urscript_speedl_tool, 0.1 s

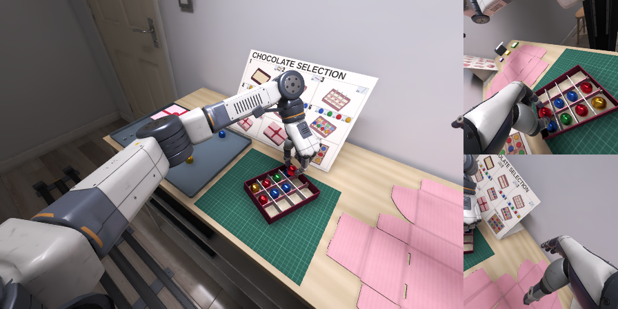R 420 211 245, 0 100 0, 27 0 96, 96, tips 15 -12 123, 21 106 124, 4 106 125, -13 107 122, -28 104 102. L 178 415 372, -1 100 0, -53 -1 85, 10, tips 15 -29 124, 15 -64 125, 7 -45 63, -10 -42 56, -22 -42 51. Base. Head 15 44. Camera 482, 0 70 72, 100 0 0

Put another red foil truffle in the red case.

speedl(in_tool([0.000, 0.000, 0.000, 0.00, 0.00, 0.00]), a=5) # right
rq_move(0) # right
set_thumb([0.000, 0.000, 0.000]) # right
set_index([0.000, 0.000, 0.000]) # right
set_middle([0.000, 0.000, 0.000]) # right
set_ring([0.000, 0.000, 0.000]) # right
set_little([0.000, 0.000, 0.000]) # right
speedl(in_tool([-0.031, -0.058, 0.003, 0.02, -0.02, 0.13]), a=5) # left
rq_move(255) # left
set_thumb([0.000, 0.000, 0.000]) # left
set_index([0.000, 0.000, 0.000]) # left
set_middle([0.000, 0.000, 0.000]) # left
set_ring([0.000, 0.000, 0.000]) # left
set_little([0.000, 0.000, 0.000]) # left
set_base([0.000, 0.000, 0.00])
set_head([0.00, 0.00])
